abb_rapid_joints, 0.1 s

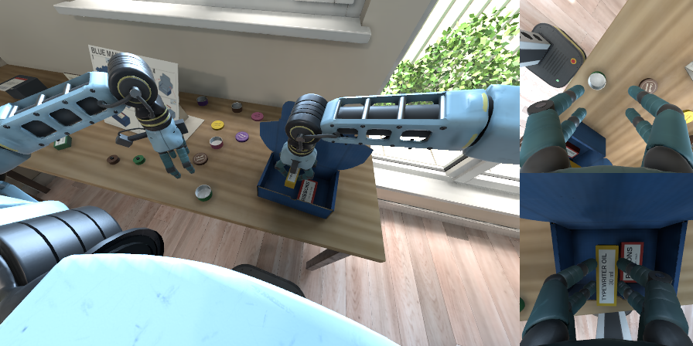R joints 110 9 -110 99 -85 70 -2, 438 33 115, 21 0 -98, -1 -100 0, 24, tips 18 -19 131, 19 21 131, -19 21 131, -19 -20 131. L joints 132 94 -121 135 -84 100 87, 324 330 161, 0 0 -100, 72 70 0, 58, tips 18 37 131, 19 -38 131, -19 -37 131, -19 37 131. Torso joints 587. Base. Head 20 55. Camera 120 27 535, 53 20 -82, 34 -94 0
T_ROB_R: MoveAbsJ [110.4,9.1,-110.2,99.4,-84.8,70.3,-1.5], vmax, fine, tool0;
T_ROB_R: g_MoveTo 24.5;
T_ROB_R: Set_thumb [18.4,-19.4,131.2];
T_ROB_R: Set_index [18.6,21.3,131.3];
T_ROB_R: Set_middle [-18.6,20.7,130.5];
T_ROB_R: Set_ring [-18.6,-20.0,130.8];
T_ROB_L: MoveAbsJ [132.2,94.2,-120.8,135.4,-83.8,99.8,86.9], vmax, fine, tool0;
T_ROB_L: g_MoveTo 58.2;
T_ROB_L: Set_thumb [18.3,36.9,130.7];
T_ROB_L: Set_index [18.6,-37.5,131.2];
T_ROB_L: Set_middle [-18.6,-37.4,130.6];
T_ROB_L: Set_ring [-18.6,36.7,130.8];
Set_torso [586.5];
Set_base [0.0,0.0,0.0];
Set_head [20.2,55.3];

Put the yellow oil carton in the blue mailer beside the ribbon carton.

T_ROB_R: MoveAbsJ [110.0,8.9,-110.5,99.3,-85.1,70.0,-1.4], vmax, fine, tool0;
T_ROB_R: g_MoveTo 9.5;
T_ROB_R: Set_thumb [18.4,-10.6,128.5];
T_ROB_R: Set_index [18.6,7.0,127.1];
T_ROB_R: Set_middle [-18.6,7.2,125.6];
T_ROB_R: Set_ring [-18.6,-7.2,126.5];
T_ROB_L: MoveAbsJ [132.2,94.0,-120.8,135.4,-83.7,99.7,87.0], vmax, fine, tool0;
T_ROB_L: g_MoveTo 58.4;
T_ROB_L: Set_thumb [18.3,37.1,130.7];
T_ROB_L: Set_index [18.6,-37.9,131.2];
T_ROB_L: Set_middle [-18.6,-37.0,130.6];
T_ROB_L: Set_ring [-18.6,36.4,130.4];
